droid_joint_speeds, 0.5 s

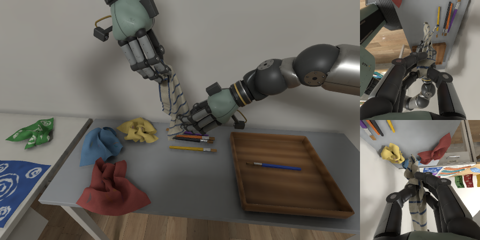R joints 114 44 -106 113 -30 27 -2, 505 21 226, 0 78 -62, -100 0 -1, 0, tips 0 -7 145, 23 -2 144, 0 10 149, -23 -5 144. L joints 145 29 -116 90 -69 63 -33, 498 86 374, -9 -40 -91, 97 -23 1, 0, tips 0 5 145, 23 6 144, 0 -10 150, -23 4 144. Torso joints 616. Base. Camera 139 7 551, 75 7 -65, 9 -100 0

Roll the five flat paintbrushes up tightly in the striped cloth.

[0.02, 0.02, 0.00, -0.01, -0.04, 0.05, 0.00, 1.00, 0.000, 0.000, 0.000, 0.000, 0.000, 0.000, 0.000, 0.000, 0.000, 0.000, 0.000, 0.000, -0.02, 0.03, 0.03, 0.03, 0.01, -0.03, 0.04, 1.00, 0.000, 0.000, 0.000, 0.000, 0.000, 0.000, 0.000, 0.000, 0.000, 0.000, 0.000, 0.000, 0.000, 0.000, 0.000, 0.000]
